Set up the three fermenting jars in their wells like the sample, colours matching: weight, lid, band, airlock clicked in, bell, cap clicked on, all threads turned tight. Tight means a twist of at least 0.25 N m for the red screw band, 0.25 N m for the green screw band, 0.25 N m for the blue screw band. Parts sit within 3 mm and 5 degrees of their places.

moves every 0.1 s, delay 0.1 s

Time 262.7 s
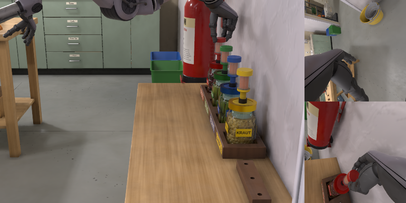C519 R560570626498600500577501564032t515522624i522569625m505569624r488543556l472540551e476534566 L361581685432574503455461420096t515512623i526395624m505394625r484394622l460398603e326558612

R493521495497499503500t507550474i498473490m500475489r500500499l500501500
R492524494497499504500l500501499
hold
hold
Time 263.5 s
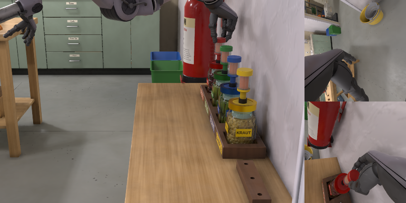C519 R560571626498600501576501565031t514523624i522569625m505570624r488542556l472540551e476534566 L361582685432574503455461420096t515512623i526395624m505394625r484394622l460398603e326558612

R501497500
R501497500
hold
hold
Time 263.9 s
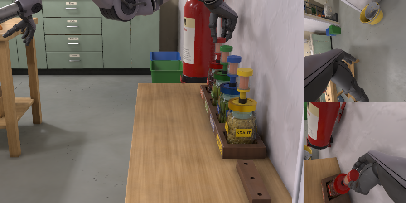C519 R560570626499600500576501565031t514523624i522569625m505570625r488542556l472540551e476534566 L360581685432573503455461420096t515512623i526395624m505394625r484394622l460398603e326558612

R504499500500500502500
R506501500500500503500
R507501500500500504500
R505501499500500503500
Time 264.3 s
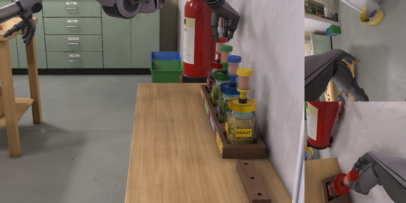C519 R562570626496600501576502565031t514523624i522569625m505570625r488542556l472540551e478532566 L360581685432574503455461420096t515512623i526395624m505394625r484394622l460398603e326558612

R503501499500500502500
R500502499
R496502500500500499500
R493503501499500497500
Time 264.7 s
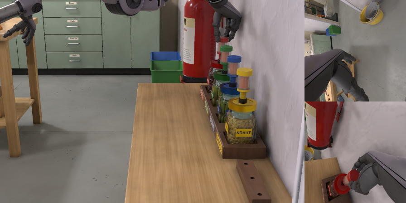C519 R562570626494600501576504565031t514523624i522569625m505570625r488542556l472540551e480530567 L360581685432573503455461420096t515512623i526395624m505394625r484394622l460398603e326558612

R492502504497500497500
R494502508496500498500
R497501510495500499500
R498500509496500499500
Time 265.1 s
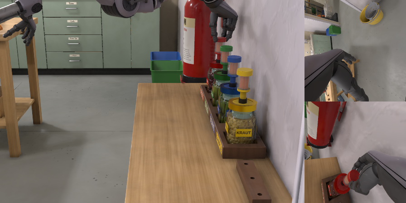C519 R560570627498600498576503564031t514523624i522569625m505570625r488542556l472540551e477532568 L360581684432573503455461420096t515512623i526395624m505394625r484394622l460398603e326558612

R498501505497500500500
R499501501499500500500
R500502496502500501500
R500503491505500501500
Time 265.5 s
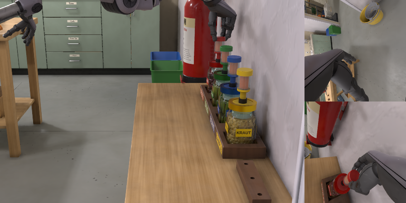C519 R560570629499600494577504564031t513523624i522569625m505570625r488542556l472540551e476529571 L360581685432573503455461420096t515512623i526395624m505394625r484394622l460398603e326558612

R499503490505500500500
R499503492504500500500
R499502496
hold
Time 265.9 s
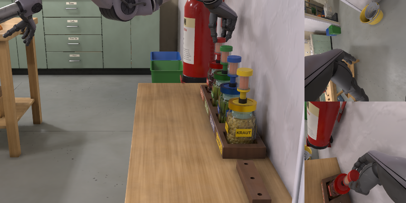C519 R560571626499600501577500564031t513523624i522569625m505570625r488542556l472540551e476534566 L360581685432573503455461420096t515512623i526395624m505394625r484394622l460398603e326558612

hold
Rt507539484i498479493m500479491
Rt502514497i499493499m500493498
Rt500499500i500501500m500500501
Rm500501500
Ri500501500m500501500
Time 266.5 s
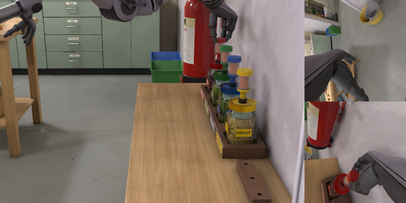C519 R560570626499600501577500564034t513521624i522570625m505570625r488542556l472540551e476534566 L360581685432573503455461420096t515512623i526395624m505394625r484394622l460398603e326558612

R500501499t500501500i500501500
Rt500498500i500503500m500503500
R500498499t501494500i501507500m500507500r500499503l500499502
R498490499t501492500i501510500m500510500r500498506l501498505
R493481497t501496500i501506500m500506500r500497507l501497506
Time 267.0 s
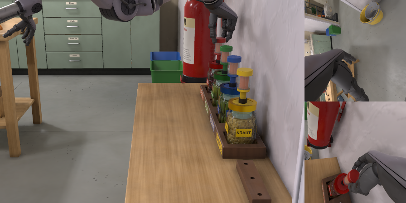C519 R560571626499600501577501564041t513518624i523574625m505575625r488542556l472540551e476534566 L360581685432573503455461420096t515512623i526395624m505394625r484394622l460398603e326558612

R478481492t501500500i500501500m500501500r500499506l500498505
R462486485t501502500i500497500m500497500r500500504l500499504
R452491480t501502500r500500503
R452491480m500498500r500500502
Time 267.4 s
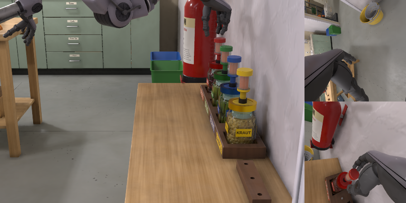C519 R551564622499600501577500564049t515515624i523579625m505580625r489540564l473537558e470540564 L360581685432573503455461420096t515512623i526395624m505394625r484394622l460398603e326558612

R458491482
R465493485
R476495490
R485497494
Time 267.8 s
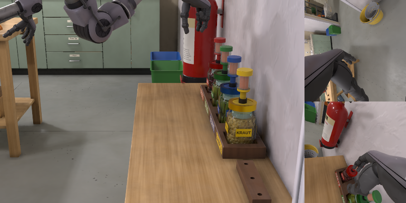C519 R535560615499600501577500564047t515516624i523577625m505578625r489540566l473537559e456549561 L360581685432573503455461420096t515512623i526395624m505394625r484394622l460398603e326558612

R493499498
hold
R500500500
hold
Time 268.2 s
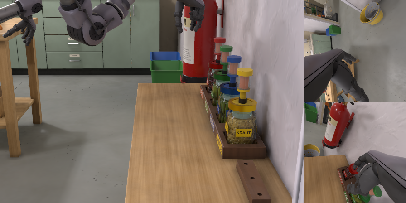C519 R530559613499600501577500564047t515516624i523577625m505578625r489540566l473537559e453550561 L360581685432573503455461420096t515512623i526395624m505394625r484394622l460398603e326558612

hold
hold
R500500501
hold
hold
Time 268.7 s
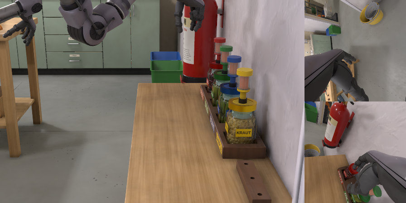C519 R530559613499600501577501564047t515516624i523577625m505578625r489540566l473537559e453550561 L360581685432573503455461420096t515512623i526395624m505394625r484394622l460398603e326558612

hold
R514500503502498502500
R530501508504497503500
R545501515503499500500
R550503521501501498500
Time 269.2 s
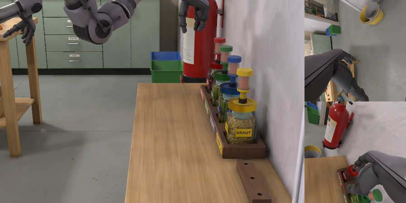C519 R533559614497600502575501566047t515516624i523577625m505578625r489540566l473537559e460548559 L360581685432573503455461420096t515512623i526395624m505394625r484394622l460398603e326558612

R548507523499501497500
R542511520498501497500
R530513514498502497500
R518511509498502498500
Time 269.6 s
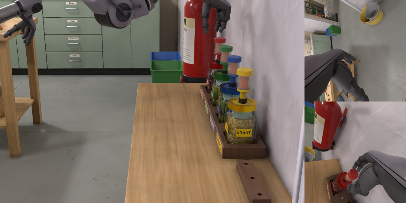C519 R555562623498600502576500565047t515516624i523577625m505578625r489540566l473537559e473537564 L360581685432574503455461420096t515512623i526395624m505394625r484394622l460398603e326558612

R509507505
hold
R500501500
hold
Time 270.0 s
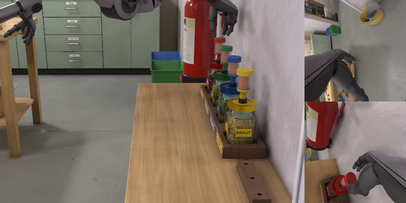C519 R560565626500600500577500564047t515516624i523577625m505578625r489540566l473537559e476533567 L360581685432573503455461420096t515512623i526395624m505394625r484394622l460398603e326558612

R500501500t500501500i500498500m500498500
R500505500500500497500t500505500i500495500m500495500
R500509500500500494500t500508500m500495500
R499510500500500494500t500509500i500495500m500495500
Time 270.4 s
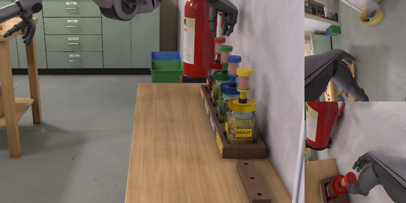C519 R560566626502600500577498564043t515517624i523575625m505576625r489540566l473537559e475534567 L360581685432574503455461420096t515512623i526395624m505394625r484394622l460398603e326558612

R499508500500500495500t500503500i500495500m500495500
R500506500t500498500i500495500m500495500
R500506500t501506499i500497499m500498499r500500499
Rt501511498r500500498l500501499
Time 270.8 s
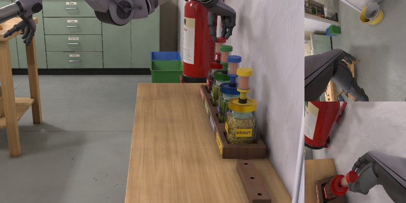C519 R560569626508600500577493564035t515521624i523571625m505571625r489540566l473537559e472537566 L360581685432574503455461420096t515512623i526395624m505394625r484394622l460398603e326558612

Rt501514498i500498499m500498499l500501498
Rt501514498r500500498
Ri500495499m500495499
R500503505497500500500t501514497r500501498l500500499
